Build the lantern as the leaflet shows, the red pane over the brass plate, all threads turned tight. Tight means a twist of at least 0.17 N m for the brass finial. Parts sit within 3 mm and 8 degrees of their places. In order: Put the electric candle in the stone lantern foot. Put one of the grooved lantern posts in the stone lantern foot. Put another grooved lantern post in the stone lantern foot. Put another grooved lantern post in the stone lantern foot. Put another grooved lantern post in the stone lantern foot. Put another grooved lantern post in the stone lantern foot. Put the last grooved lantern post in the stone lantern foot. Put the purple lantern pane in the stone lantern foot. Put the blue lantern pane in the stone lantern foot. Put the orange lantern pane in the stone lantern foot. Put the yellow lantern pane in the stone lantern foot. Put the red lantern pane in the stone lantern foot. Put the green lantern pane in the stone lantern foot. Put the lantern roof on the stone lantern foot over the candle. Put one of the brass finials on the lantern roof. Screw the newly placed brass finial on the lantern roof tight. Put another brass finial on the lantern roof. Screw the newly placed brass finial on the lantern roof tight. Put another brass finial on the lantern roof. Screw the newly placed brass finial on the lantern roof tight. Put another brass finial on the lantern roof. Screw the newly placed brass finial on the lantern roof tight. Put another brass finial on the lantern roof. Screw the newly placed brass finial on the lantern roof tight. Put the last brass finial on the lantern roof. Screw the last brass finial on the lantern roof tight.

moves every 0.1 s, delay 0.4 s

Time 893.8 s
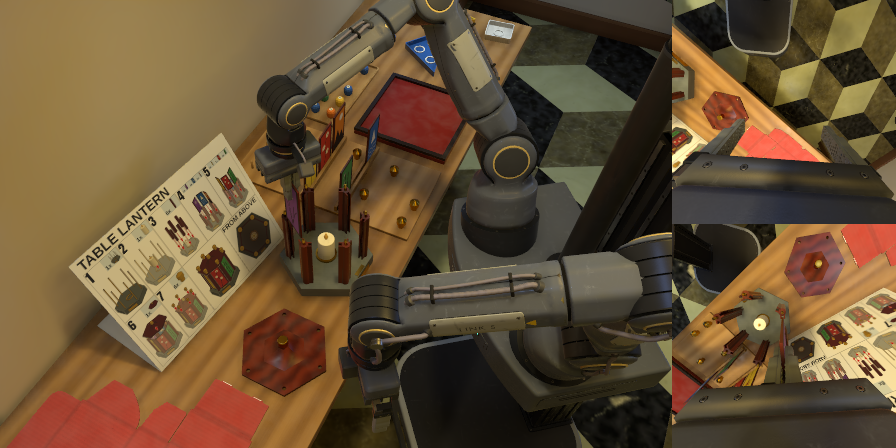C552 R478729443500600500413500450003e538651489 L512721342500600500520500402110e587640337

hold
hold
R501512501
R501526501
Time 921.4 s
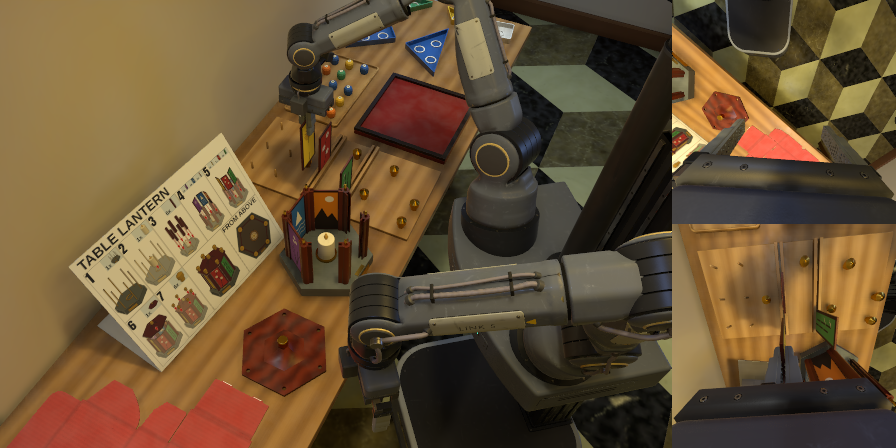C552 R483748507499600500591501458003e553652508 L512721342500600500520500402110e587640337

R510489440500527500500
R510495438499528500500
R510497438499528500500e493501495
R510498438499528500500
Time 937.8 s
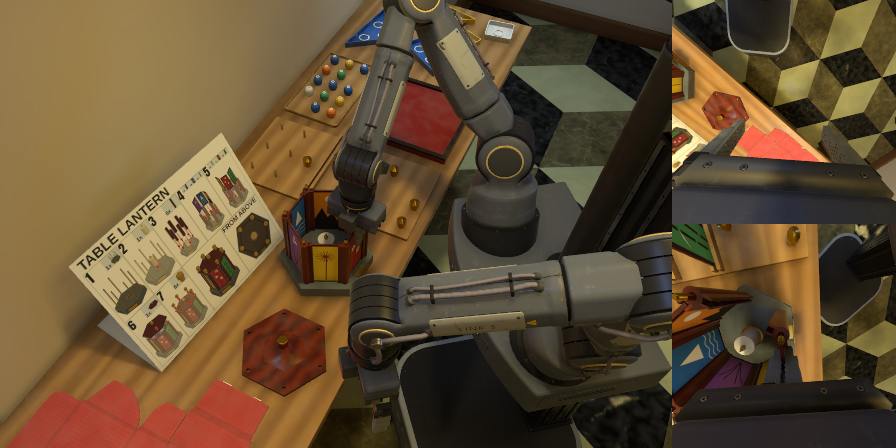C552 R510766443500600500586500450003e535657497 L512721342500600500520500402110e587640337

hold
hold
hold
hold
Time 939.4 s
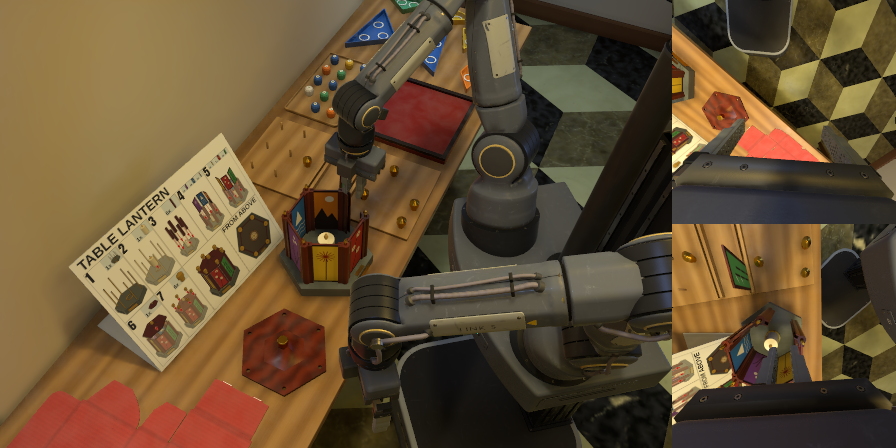C552 R508743457499600500587501451018e561645500 L512721342500600500520500402110e587640337

R497522542500498500500
R499525525
R500521510e489511515
R501513502501500500500
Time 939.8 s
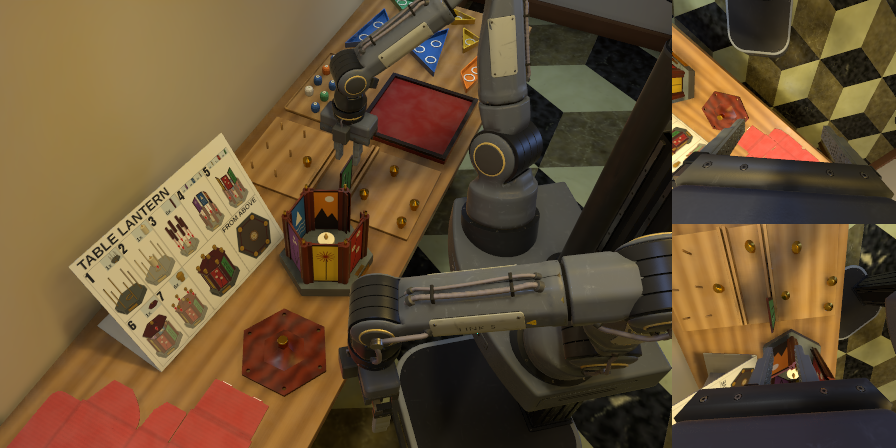C552 R506746484500600500589500455030e568643500 L512721342500600500520500402110e587640337

R501507500
R501503499
hold
hold
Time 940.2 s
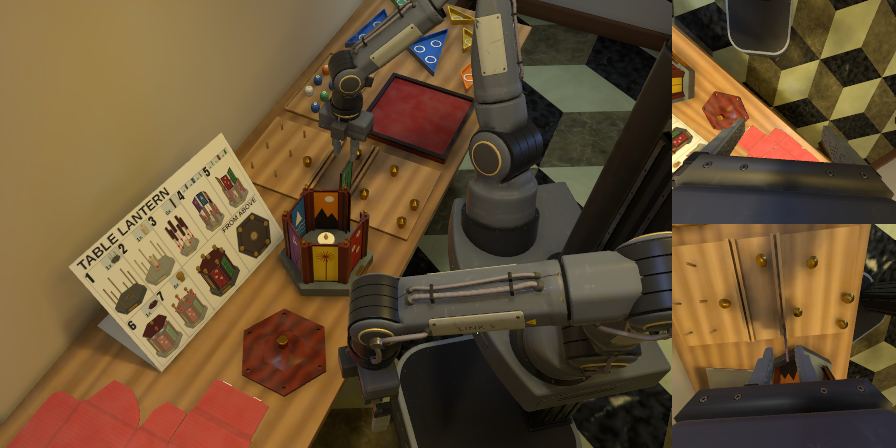C552 R505756496500600499590500457030e564647506 L512721342500600500520500402110e587640337

hold
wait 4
R501508500
R500517500
R500523501
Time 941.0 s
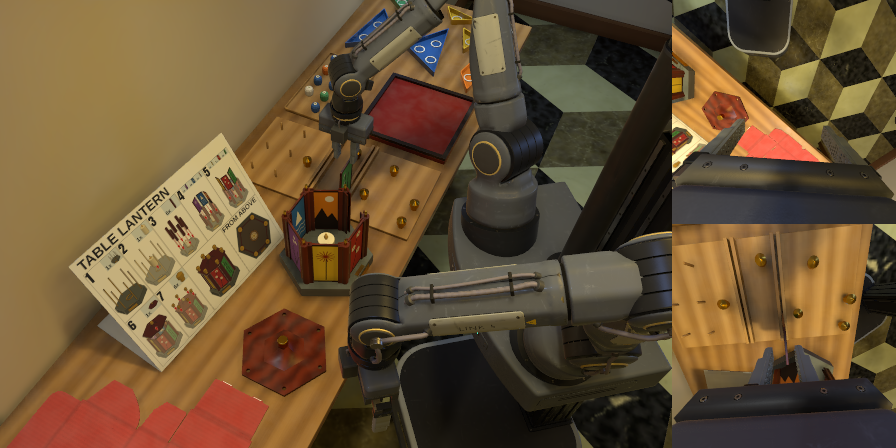C552 R505758496500600500590500457030e563648508 L512721342500600500520500402110e587640337

R501524501
R502521500
R502517499500499500470
R501510500
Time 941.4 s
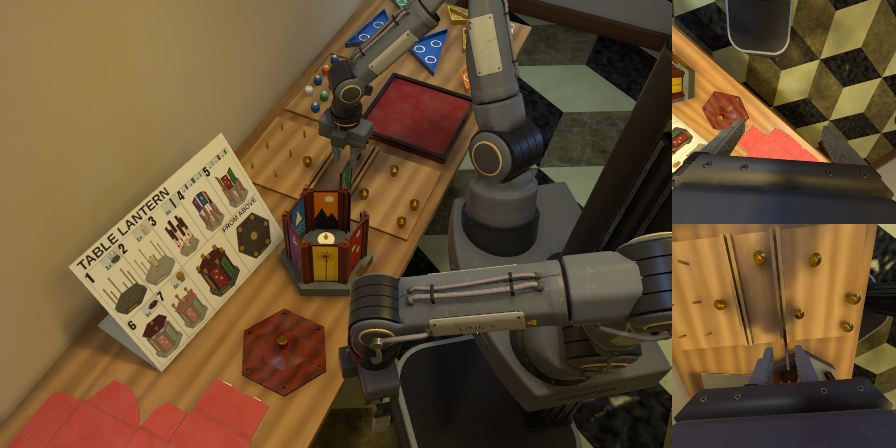C552 R504763496500600500590500457030e561650509 L512721342500600500520500402110e587640337

hold
hold
hold
hold
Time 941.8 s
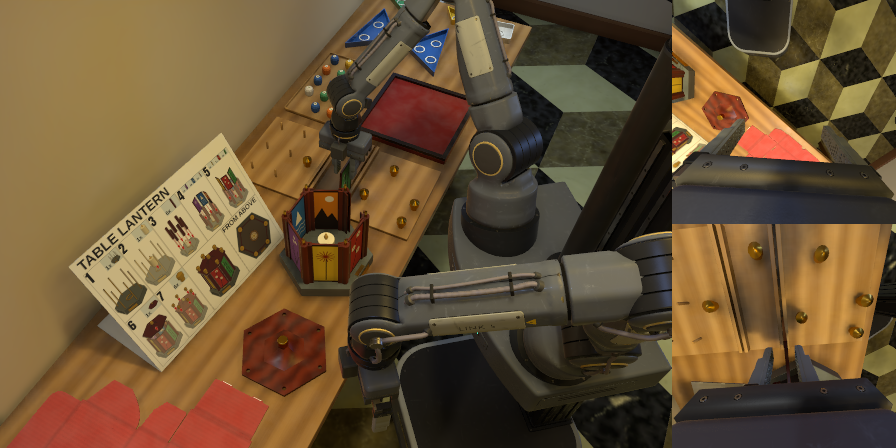C552 R505772496500600500590499457030e555655513 L512721342500600500520500402110e587640337

R501497499
R501485500
R501470500
R501453500
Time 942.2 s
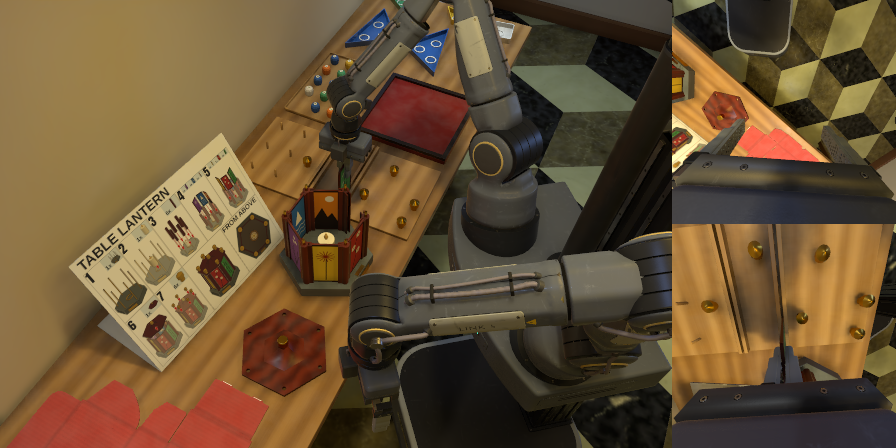C552 R505772496500600500590500457003e554655513 L512721342500600500520500402110e587640337

R501441500
R501437499
R502437498500499500500
R502438492500494500500
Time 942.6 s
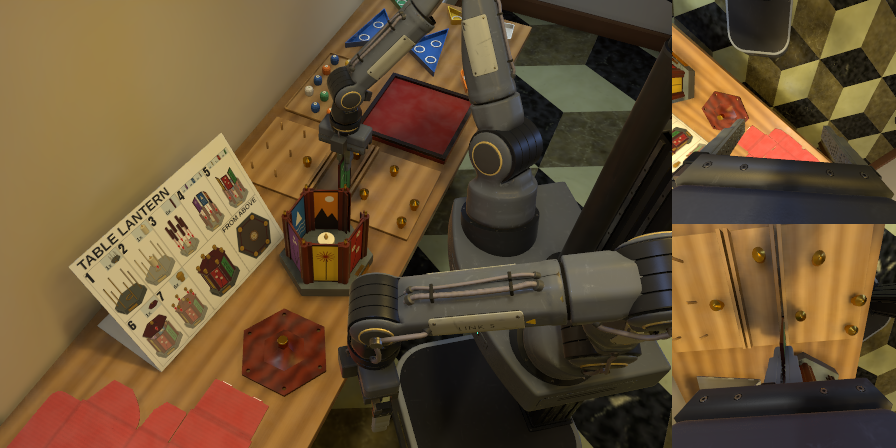C552 R505764496500600500590500457003e558652511 L512721342500600500520500402110e587640337

R503442482500486500500
R506458463500472500500
R509477447500459499500
R510488440500452499500
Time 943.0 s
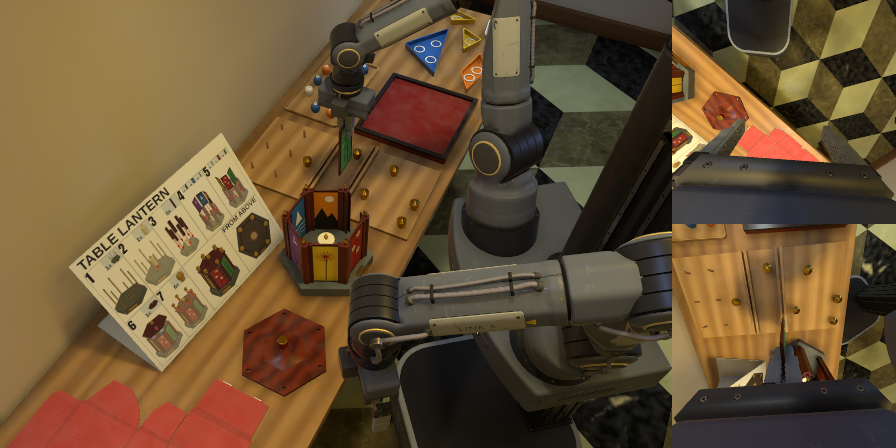C552 R505737496500600500591500458003e572641498 L512721342500600500520500402110e587640337

R510495442499453500500
R508505455499464500500
R506512470499476500500
R503513486499489500500
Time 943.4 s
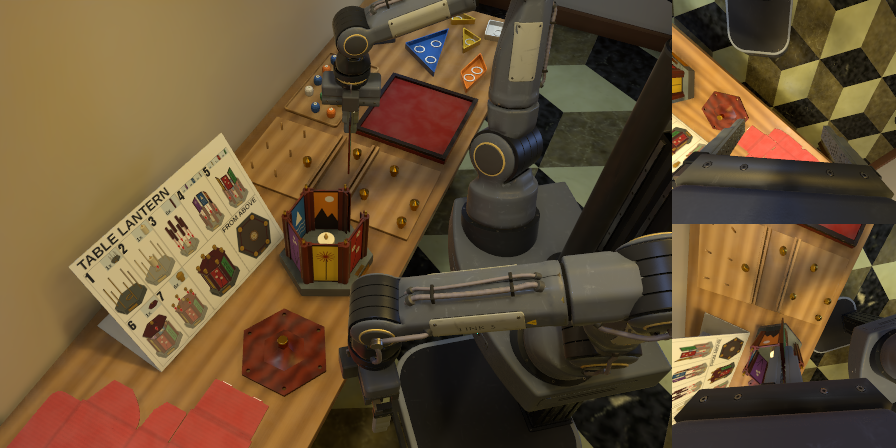C552 R507722478500600501600500504003e580637490 L512721342500600500520500402110e587640337

R502510495
R501508500
R501506501
R501504501
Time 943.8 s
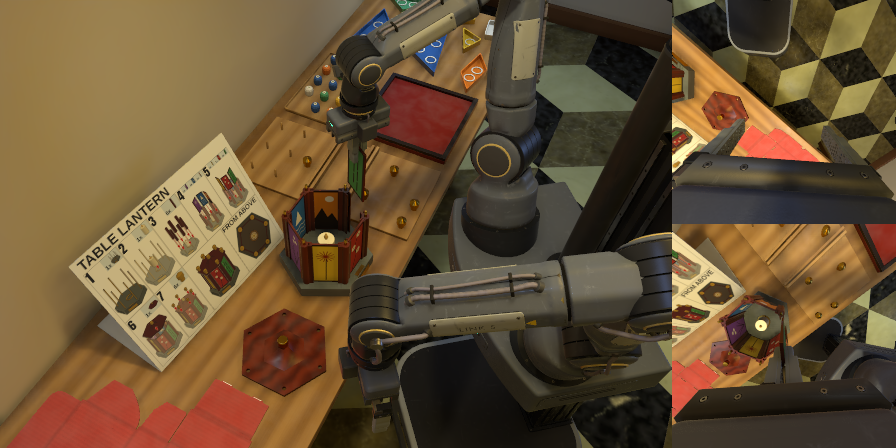C552 R510724462500600500587500549003e577638493 L512722342500600500520500402110e587640337

R501503500
R501503500
hold
hold
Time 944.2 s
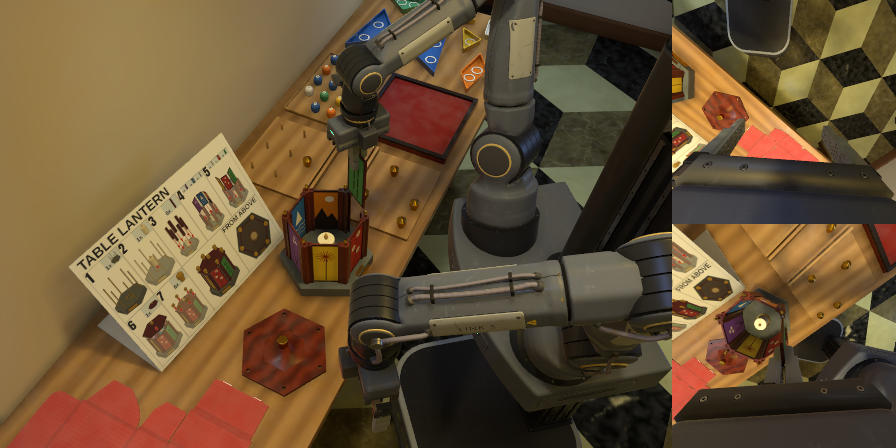C552 R510728461500600500587500550003e575639494 L512721342500600500520500402110e587640337

hold
R501504500501499500500
R501509499501498500500
R501510499e491505508
R501507500
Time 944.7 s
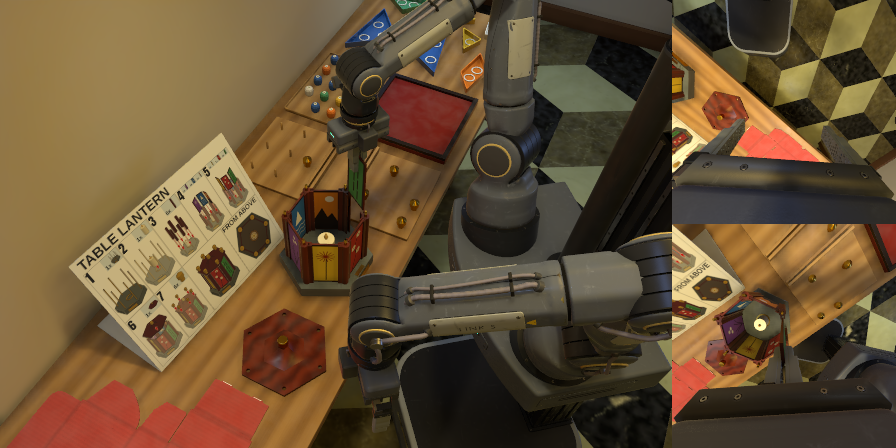C552 R510729461500600500587500550003e574639494 L512721342500600500520500402110e587640337

R501504501
hold
hold
hold
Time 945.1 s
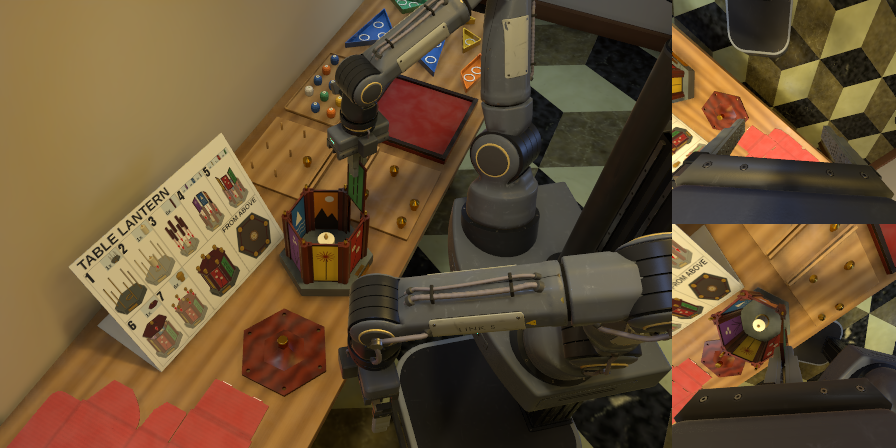C552 R510732461500600501586500551003e571641496 L512722342500600500520500402110e587640337

hold
hold
R501499501
hold
R501500501
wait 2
R501512500
R501525500
R501533500
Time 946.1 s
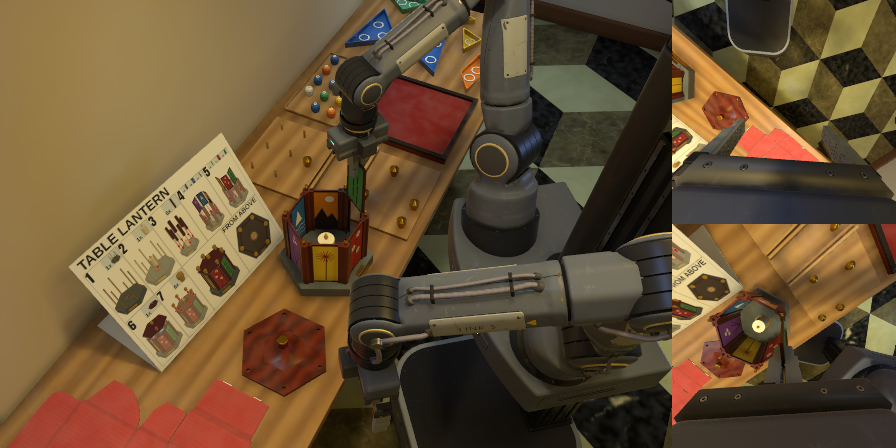C552 R510733461500600500586500551003e571641497 L512721342500600500520500402110e587640337

R501536500499501500500
R501536500
R501537499
R501535499
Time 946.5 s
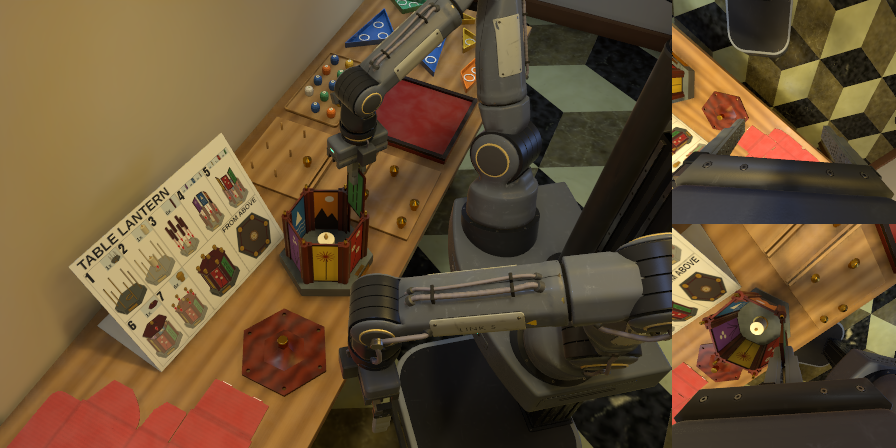C552 R510740461500600501586499551003e567643499 L512721342500600500520500402110e587640337

R501533500500501501500
R501524500
R501517500
R501508500
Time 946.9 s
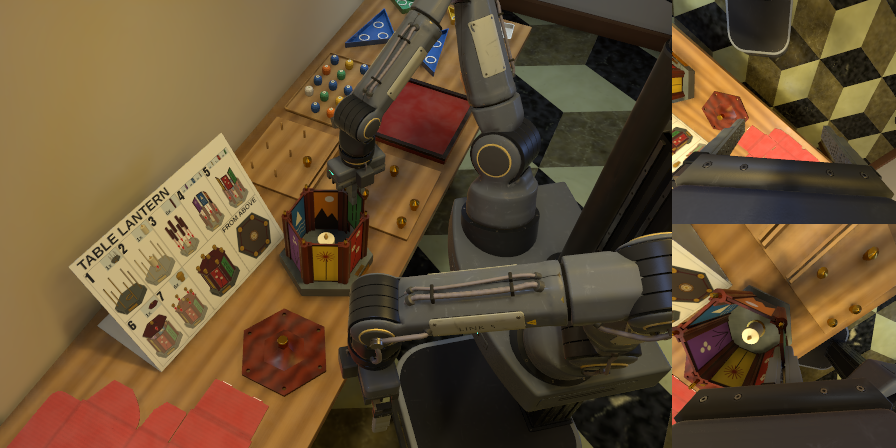C552 R510754461501600500586500550003e555649505 L512721342500600500520500402110e587640337

hold
hold
hold
R501501500500500500515
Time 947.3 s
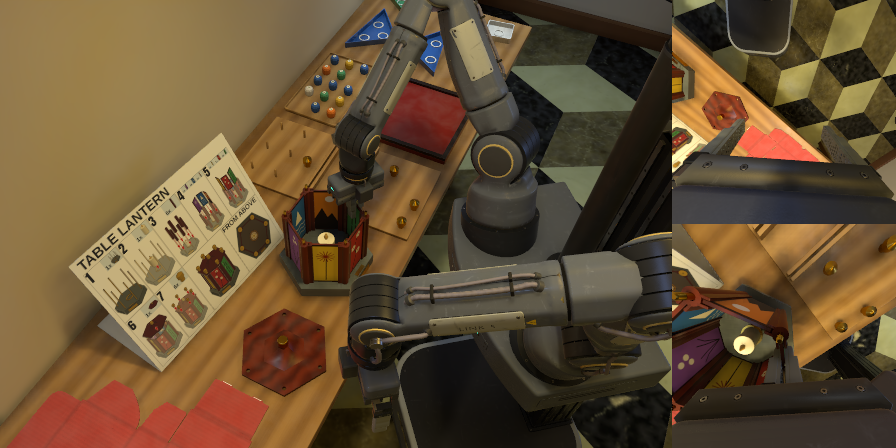C552 R510766461500600500587500549003e546655507 L512721342500600500520500402110e587640337

hold
hold
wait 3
R501491500
R501478500
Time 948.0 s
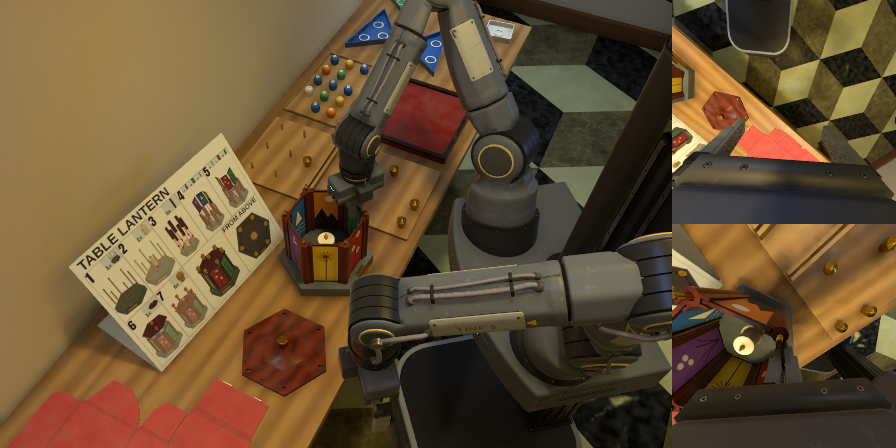C552 R510766461500600500587500549004e546655507 L512721342500600500520500402110e587640337

R501463499e527484496
R500449498
R494449488500502499500
R484461470500505499500
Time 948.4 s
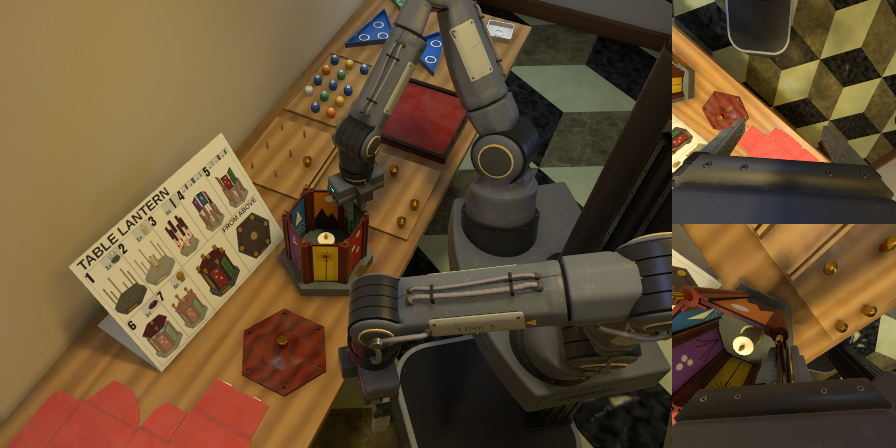C552 R510766461500600500587500549018e547655507 L512721342500600500520500402110e587640337

R475478455500508500500
R471492447500510500500
R470499445500510500500
R470501444500510500500
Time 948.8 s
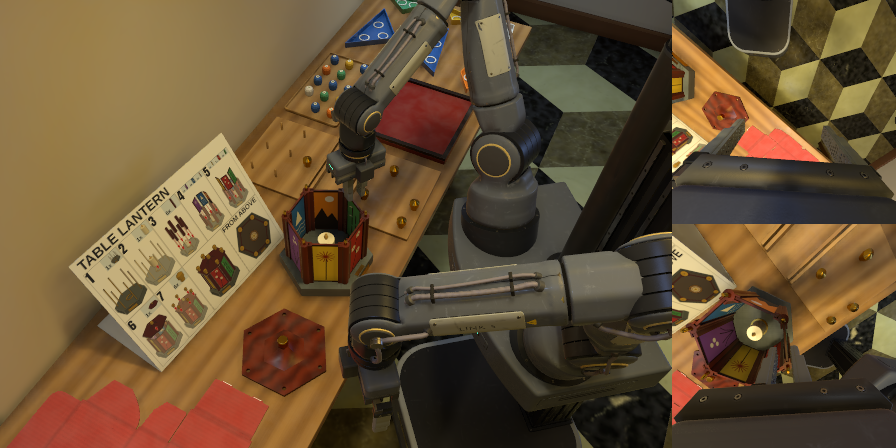C552 R509750461500600500587500549018e559647503 L512721342500600500520500402110e587640337

R471504446500510500532
R471509446500510501500
R472518450500510501500e461527460
R475528454499511501500
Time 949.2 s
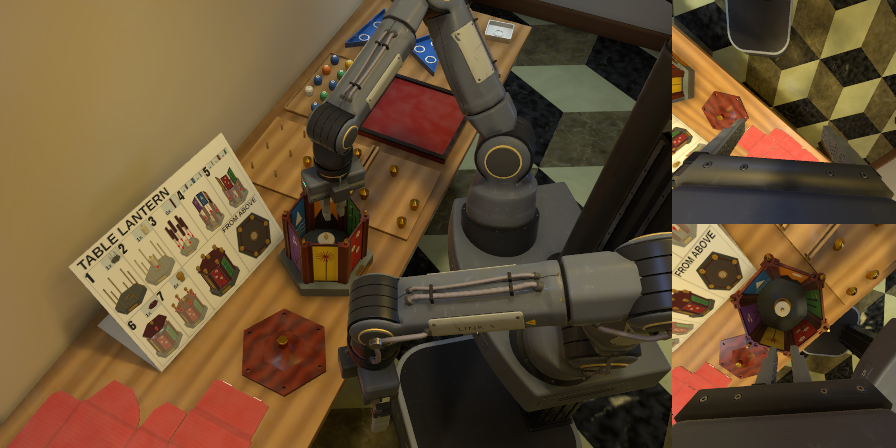C552 R496742438500600500593500537018e539654497 L512722342500600500520500402110e587640337

R476538458499511501500
R478543462499510501500
R482545468500508501500
R488544478500506501500
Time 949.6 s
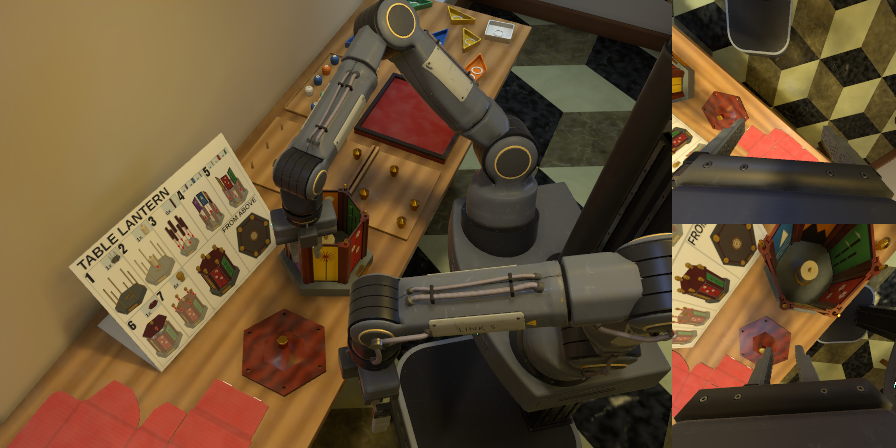C552 R485745418501600501597499524031e520664481 L512722341500600500520500402110e587640337

R493535489499503501500
R497525497e492518496
R500513501
R501507501
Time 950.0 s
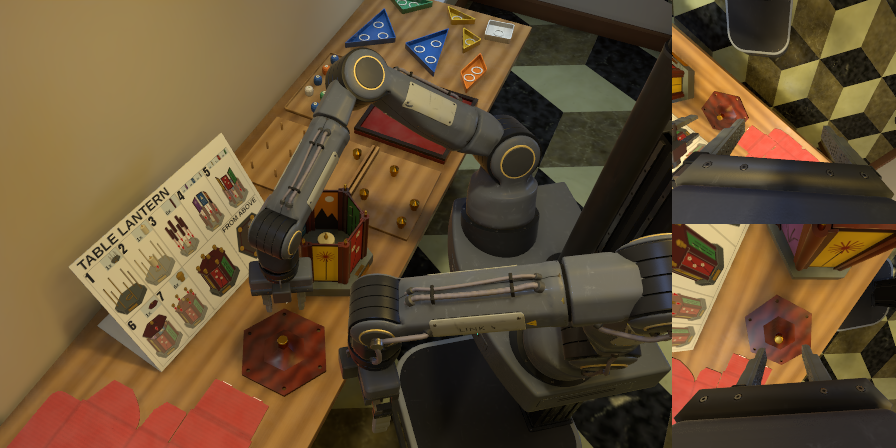C552 R474764399501600501600499508050e508678463 L512722341500600500520500402110e587640337

R500503501
R500502501
hold
hold
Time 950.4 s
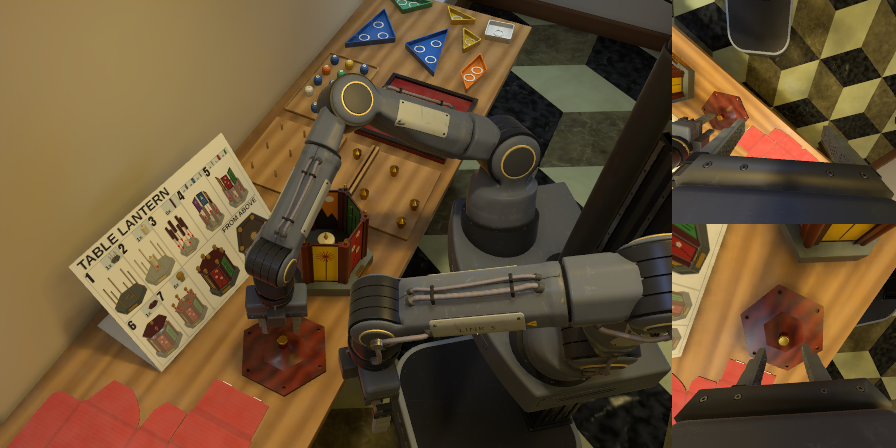C552 R472775395500600500600500505050e505685459 L512722341500600500520500402110e587640337

hold
R501508501
R501517500
R501523500
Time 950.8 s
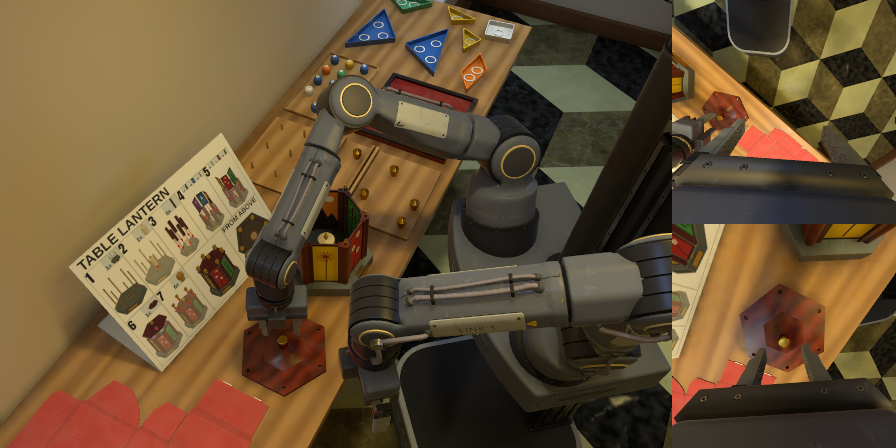C552 R472777395500600500600500505050e505686459 L512722341500600500520500402110e587640337

R501524500
R501522501
R501518501500500500460
R500510500500500501460
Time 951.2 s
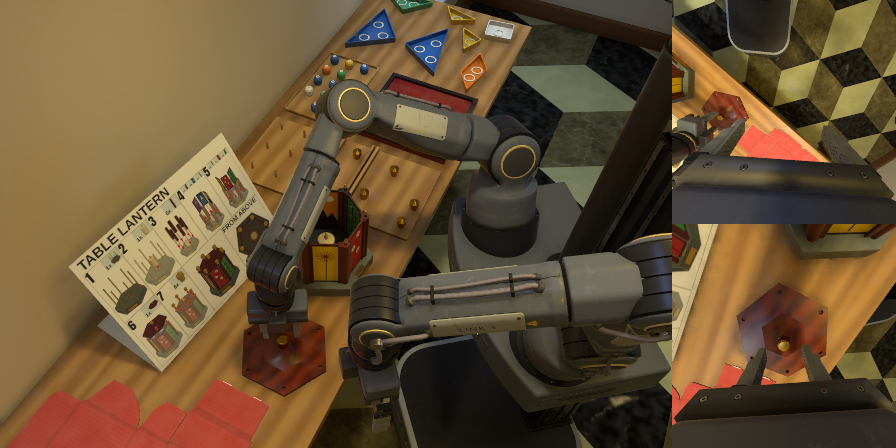C552 R472782395500600500600500505050e504688459 L512721341500600500520500402110e587640337

R501503501500500501460
R501499501500500500460
R500499501500500500468
hold
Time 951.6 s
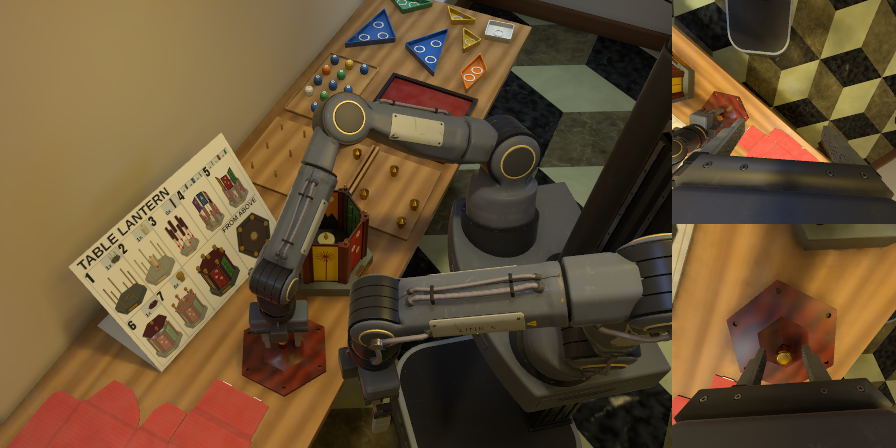C552 R472790395500600500600500505050e503693457 L512722341500600500520500402110e587640337

R501497500
R501484500
R501468500
R501450500e508477509
R501439501
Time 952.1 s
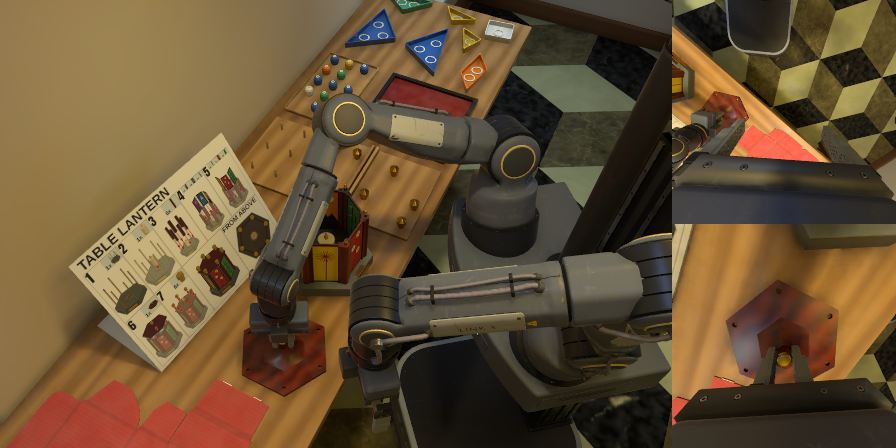C552 R472791395500600500600500505021e502693456 L512721341500600500520500402110e587640337

R500432501
R501433500
R502432501
R503436507500502500500e514477509
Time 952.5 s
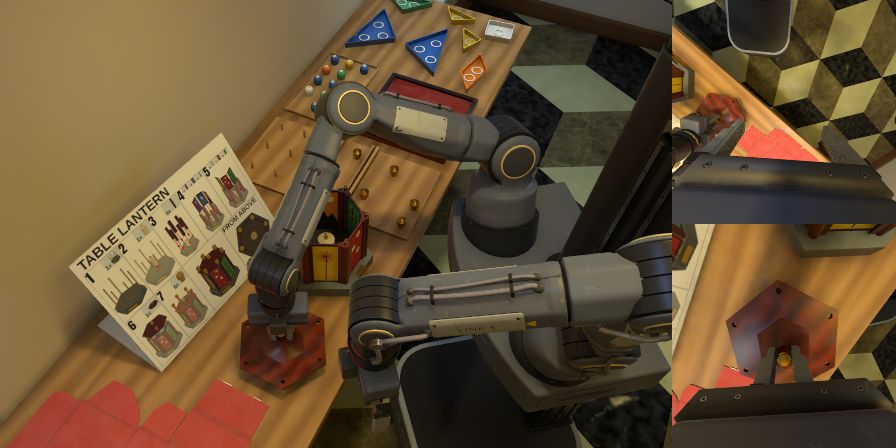C552 R472782395500600500600500505021e505687459 L512722341500600500520500402110e587640337

R509448523499507500500
R516462542500512500500
R521478555500515500500
R524489561500517500500
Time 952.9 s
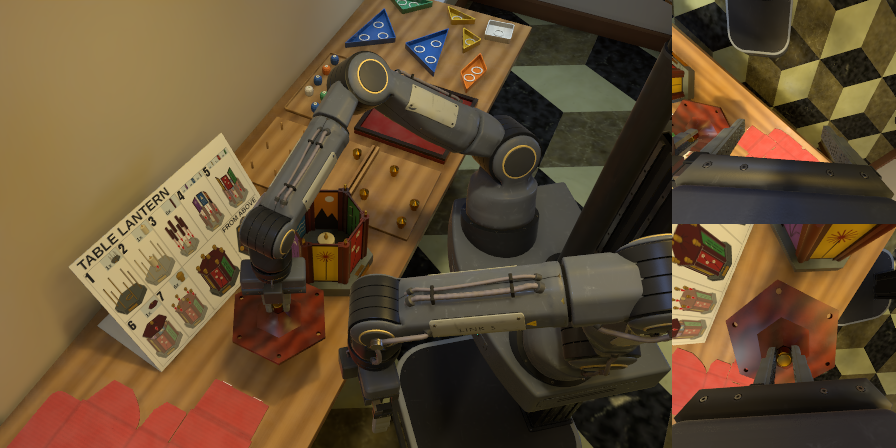C552 R472754395500600500600500505021e511674461 L512721341500600500520500402110e587640337

R525496563500519499500
R524497562500519499500
R524497561500518499500
R523498559500517500500
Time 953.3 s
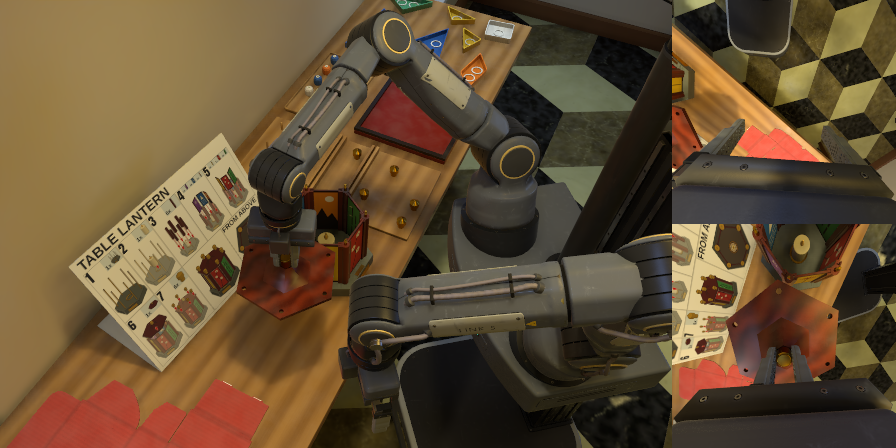C552 R478734411499600500599501490021e521662475 L512721341500600500520500402110e587640337

R519504547501514500500
R513510531501509499500
R506512516500504499500e504501507
R502511506500502500500
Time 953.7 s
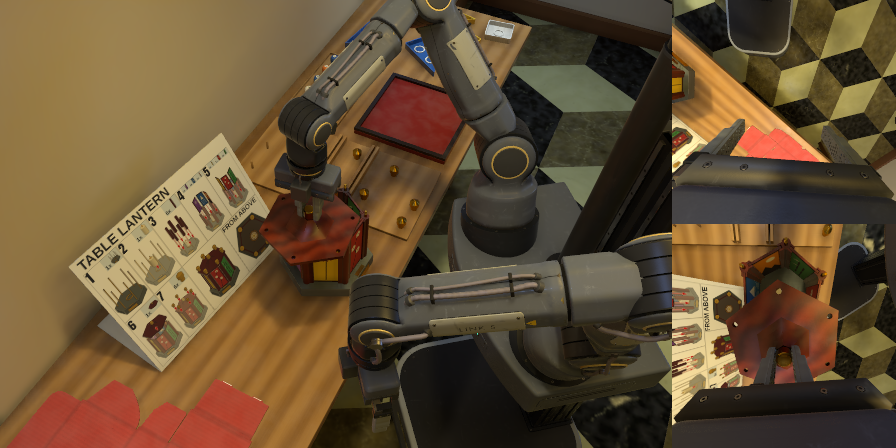C552 R488733437500600499593500463021e540651492 L512721342500600500520500402110e587640337

R502508501
R501505500
R501504500
R501504500
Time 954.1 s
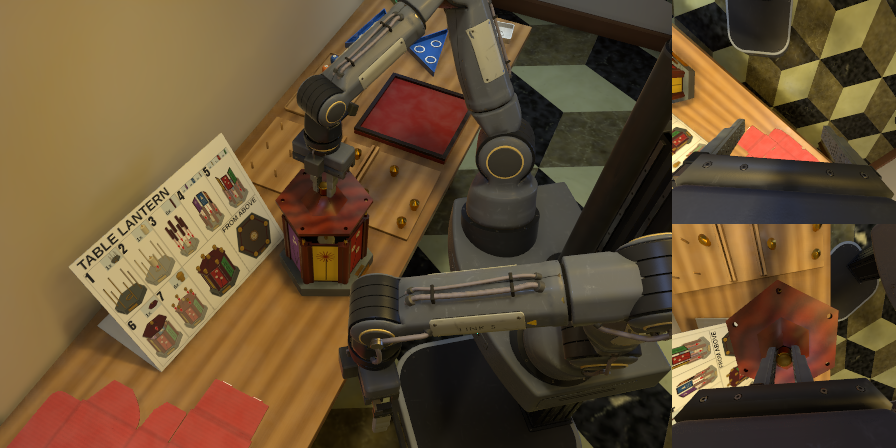C552 R494735451500600500587500450021e550647497 L512721342500600500520500402110e587640337

R501502500
R501500500
hold
hold
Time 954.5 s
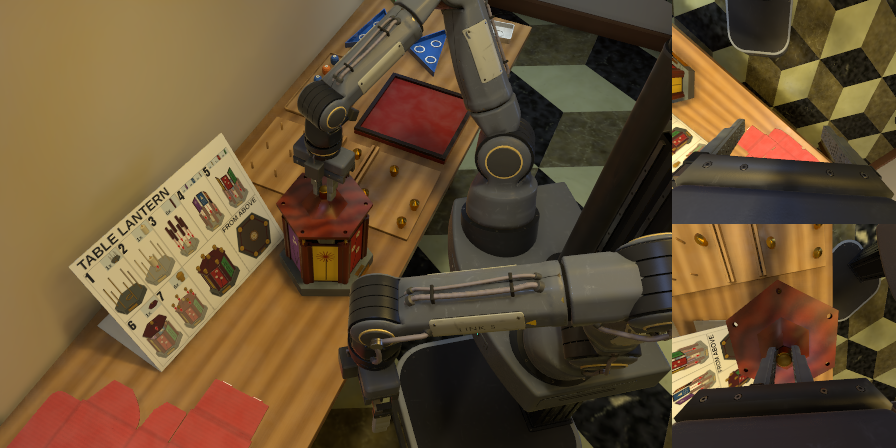C552 R494740452500600500586500449021e549648497 L512721342500600500520500402110e587640337

R502504500
R502509500
R501510500
R501507500
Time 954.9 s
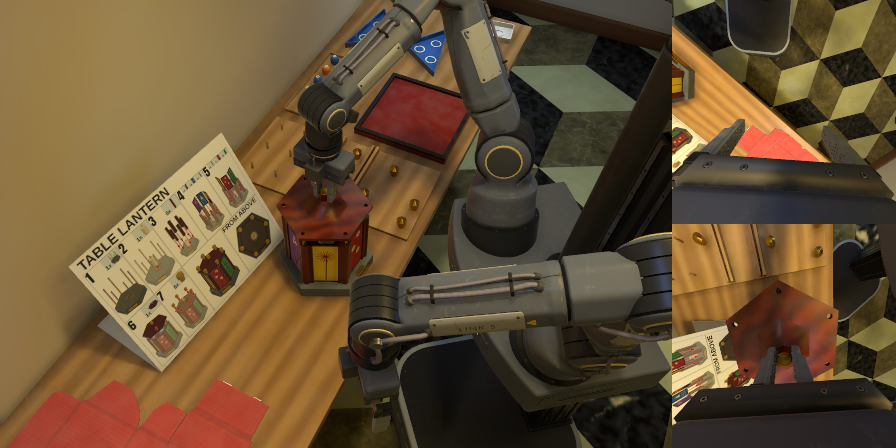C552 R494740452500600500586500449021e549648497 L512721342500600500520500402110e587640337

hold
hold
hold
R501504501
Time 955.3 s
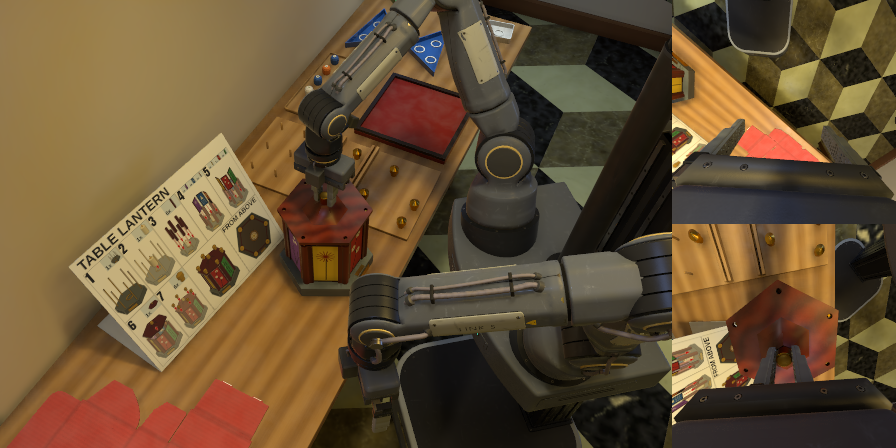C552 R494744452500600500586500449021e547649498 L512721342500600500520500402110e587640337

R501508501
R501506500
R501501500
R501499500
hold
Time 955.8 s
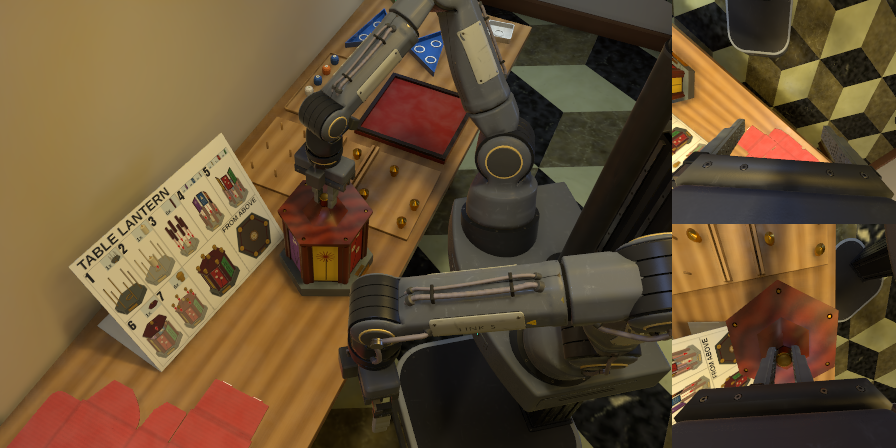C552 R494746452500600500586500449021e546650498 L512721342500600500520500402110e587640337

R501500500500500500523
hold
hold
hold
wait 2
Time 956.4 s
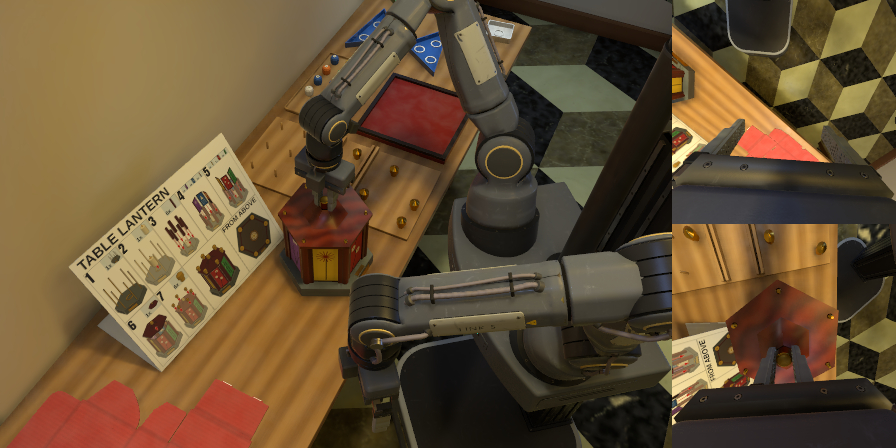C552 R494747452500600500586500449021e545650498 L512721342500600500520500402110e587640337

R501497501500499500500
R503486501500493500500
R507474504500487501500
R523473513500479501500
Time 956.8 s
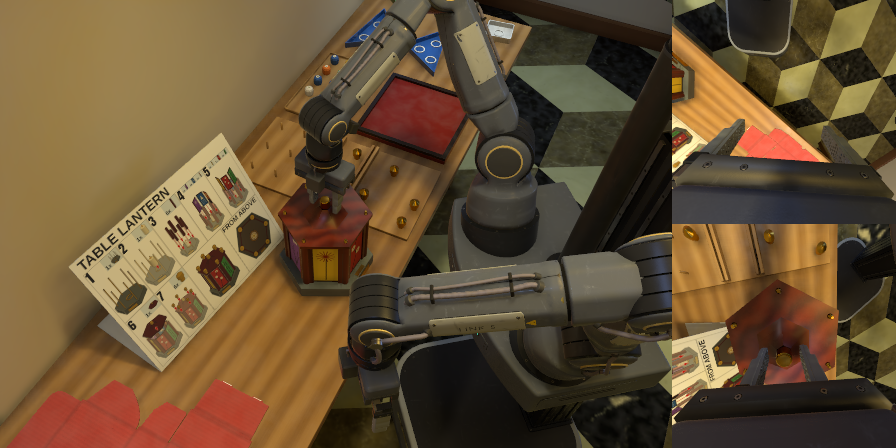C552 R494748452500600500586500449044e545650498 L512722342500600500520500402110e587640337

R541479522500472500500
R553489528500471500500
R555499530500472499488
R554512529500471499500
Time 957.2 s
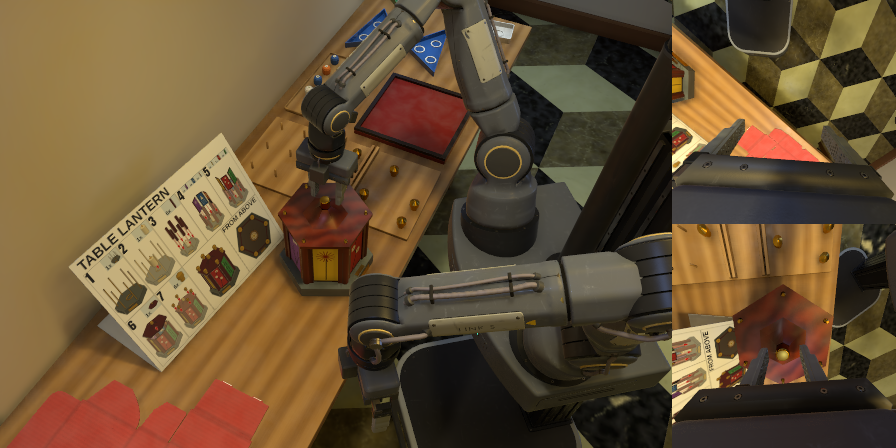C552 R496741454499600500592501462044e549648498 L512722342500600500520500402110e587640337

R548524526500471500500
R540539522500471500500
R530550517501472500500
R524557515501473499500
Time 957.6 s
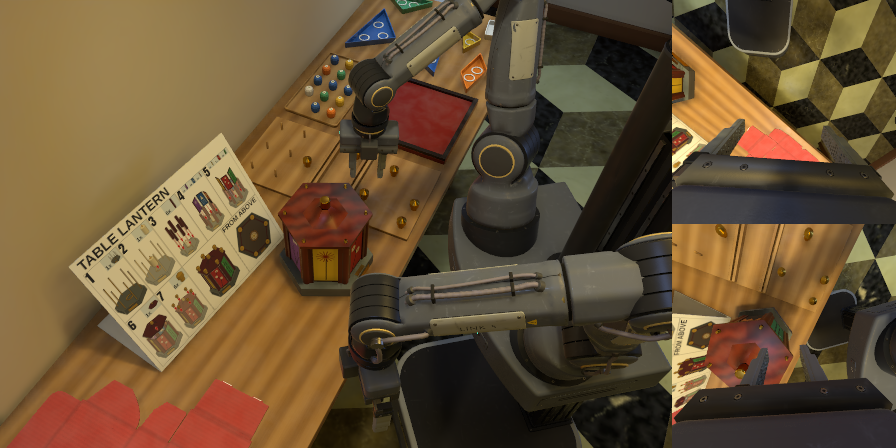C552 R518738466500600500600500503041e577639493 L513721342500600500520500402110e587640337

R521556513501475500500
R515549509500481500500
R510541504500488500500
R506533501500494500500
